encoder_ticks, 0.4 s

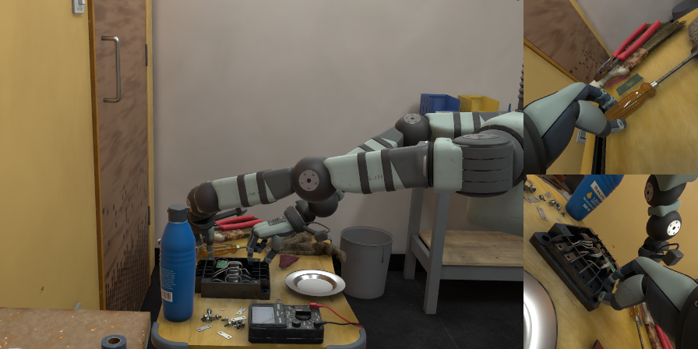R joints 88 -19 61 61 19 21 -59, 524 265 31, 22 22 -95, 64 70 31, 6, tips 14 25 104, 14 51 106, 5 37 60, -9 34 53. L joints 84 19 -7 18 -49 -27 2, 676 267 13, -6 -22 -97, -91 41 -4, 21, tips 13 -21 104, 20 -54 105, 5 -55 105, -9 -34 55. Torso joints 549. Camera -260 1230 566, 61 -75 -26, -77 -63 3
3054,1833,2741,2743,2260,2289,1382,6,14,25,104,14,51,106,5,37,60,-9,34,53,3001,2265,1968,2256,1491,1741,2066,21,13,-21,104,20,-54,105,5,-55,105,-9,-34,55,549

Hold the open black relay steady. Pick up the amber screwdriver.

3054,1833,2741,2745,2259,2290,1382,0,15,46,96,18,27,96,5,37,56,-9,34,50,3008,2265,1955,2261,1484,1747,2074,22,12,-19,104,20,-55,106,5,-56,105,-9,-34,54,549
